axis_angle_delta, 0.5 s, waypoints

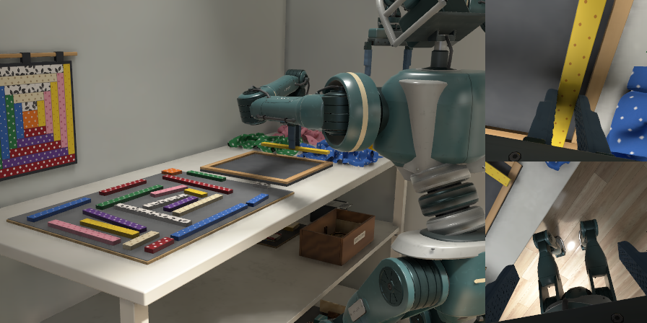R 349 -47 312, 0 0 -100, 0 -100 0, 110. L 555 152 67, 0 -1 -100, 66 -75 1, 21. Base. Camera -1129 782 419, 94 -26 -22, -26 -97 1

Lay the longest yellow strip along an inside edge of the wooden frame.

right position: 0.0 0.0 0.0
left position: 3.9 1.5 -2.9; rotation: 0.94 0.21 -0.27 0.2; gripper: 1.6
base: 0.0 0.0 0.0
